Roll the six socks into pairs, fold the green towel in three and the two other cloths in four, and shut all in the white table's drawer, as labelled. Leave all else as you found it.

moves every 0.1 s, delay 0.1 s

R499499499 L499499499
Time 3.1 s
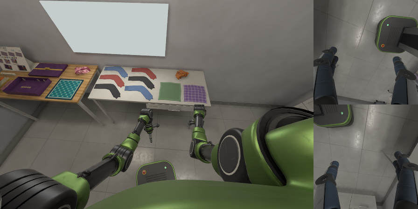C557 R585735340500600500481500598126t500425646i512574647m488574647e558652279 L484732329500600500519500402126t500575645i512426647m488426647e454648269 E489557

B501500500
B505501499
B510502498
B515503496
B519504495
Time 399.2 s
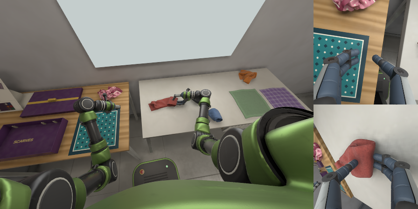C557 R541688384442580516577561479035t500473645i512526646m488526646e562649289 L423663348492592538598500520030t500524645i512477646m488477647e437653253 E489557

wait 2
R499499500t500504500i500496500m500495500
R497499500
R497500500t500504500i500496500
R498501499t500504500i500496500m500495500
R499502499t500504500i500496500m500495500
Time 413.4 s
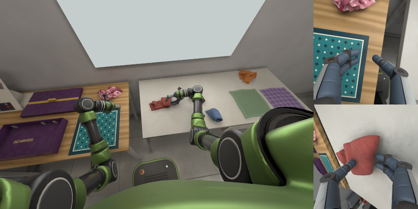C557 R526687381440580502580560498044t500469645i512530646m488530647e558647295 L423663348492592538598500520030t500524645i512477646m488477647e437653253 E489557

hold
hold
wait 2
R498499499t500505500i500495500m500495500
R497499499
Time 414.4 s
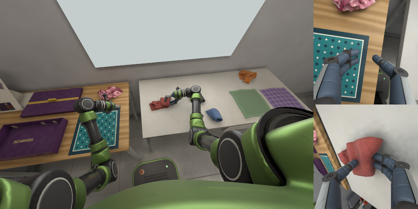C557 R523688381440580502580560498034t500474645i512525646m488525647e558647294 L423663348492592538598500520030t500524645i512477646m488477647e437653253 E489557

R500505499t500505500i500495500m500495500
R500504499t500505500i500495500m500495500
R500503499t500505500m500495500
Rt500505500i500495500m500495500
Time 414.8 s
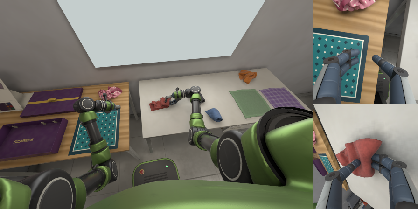C557 R523689381440580502580560498021t500480646i512519646m488519647e558647295 L423663348492592538598500520030t500524645i512477646m488477647e437653253 E489557

Rt500505500i500495500m500495500
Rt500506500i500495500m500495500
Rt500506500i500495500m500494500
Rt500507500i500494500m500494500
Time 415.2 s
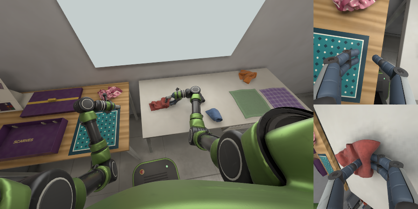C557 R523690381440580502580560498014t500484646i512515647m488515647e558647295 L423663348492592538598500520030t500524645i512477646m488477647e437653253 E489557

Rt500502499i500494499m500493499
Ri500493500m500492499
Ri500493499m500491498
Ri500493499
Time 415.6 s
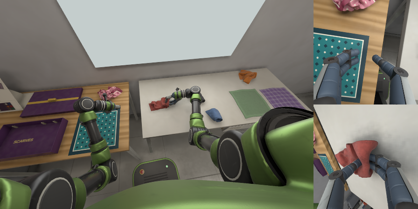C557 R524690381440580502580560498011t500483647i512511648m488510648e558647295 L423663348492592538598500520030t500524645i512477646m488477647e437653253 E489557

R500499499i500492499m500492499
R500496497500499498500m500492499
R500492496500498496500i500492499m500492499
R500488494500497493500t500507498i500495498m500494498
R501485493500496490500t500517493i500488494m500487493
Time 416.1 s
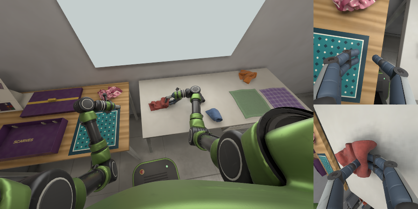C557 R524688380442581501581558499009t500481647i512507649m488507649e557647294 L423663348492592538598500520030t500524645i512477646m488477647e437653253 E489557

R501483492500495488500t500526488i500481490m500480489
R501482493500495486500t500531485i500477488m500477487
R500483494501494484500i500478488
R498483496501494482500t500529485
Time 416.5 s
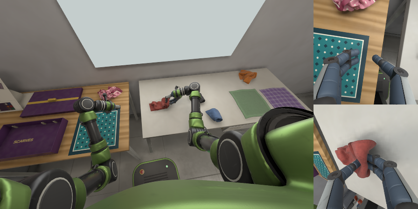C557 R524684378452588499588548503006t500483646i512506648m488506648e556647294 L423663348492592538598500520030t500524645i512477646m488477647e437653253 E489557

R495485497501494480500
R491487499501495479500
R487489500502495480500t500528486
R484490500502496481500
